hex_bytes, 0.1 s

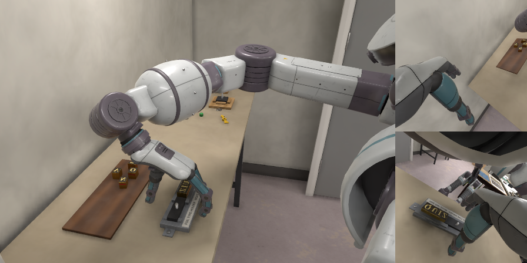R -50 472 548, 4 100 -1, 96 -4 -27, 118, tips 22 -13 152, 33 129 154, 9 123 155. L -309 254 238, 0 100 0, 77 0 -63, 119, tips 21 14 152, 30 -130 154, 6 -130 154. Camera 519, 0 46 89, 100 1 0

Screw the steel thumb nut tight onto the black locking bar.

80080080080080080000F8008008008008008008047DC801800800800800800800000800800800800800800800800800
